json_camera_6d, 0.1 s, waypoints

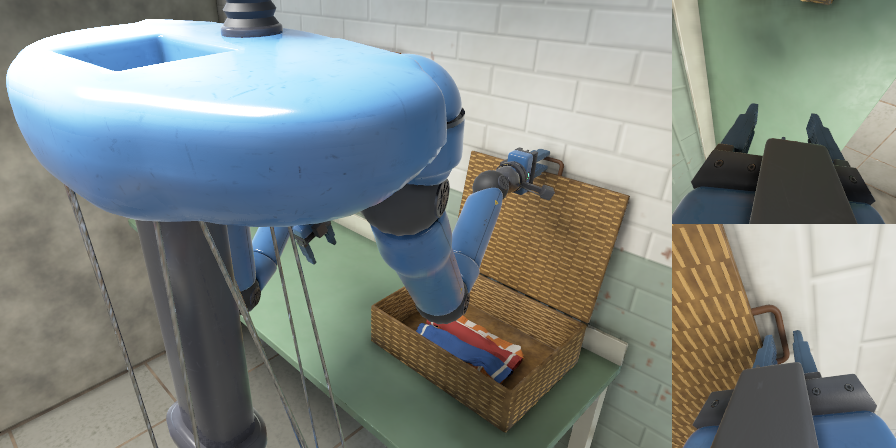R 500 -155 1272, 73 -34 59, -3 -88 -47, 27. L -41 70 1431, 27 71 65, -67 63 -41, 71. Base. Camera 1772, -3 -88 -47
{"right": {"position": [0.500, -0.155, 1.272], "rotation": [-0.683, -0.330, 0.652, -0.025, -0.881, -0.473], "gripper": 0.027}, "left": {"position": [-0.041, 0.070, 1.431], "rotation": [0.695, 0.321, -0.644, -0.666, 0.626, -0.407], "gripper": 0.071}, "base": [0.000, 0.000, 0.000]}

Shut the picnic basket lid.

{"right": {"position": [0.506, -0.158, 1.277], "rotation": [-0.683, -0.330, 0.652, -0.026, -0.881, -0.473], "gripper": 0.027}, "left": {"position": [-0.041, 0.069, 1.431], "rotation": [0.695, 0.320, -0.644, -0.666, 0.626, -0.407], "gripper": 0.071}, "base": [0.000, 0.001, 0.000]}
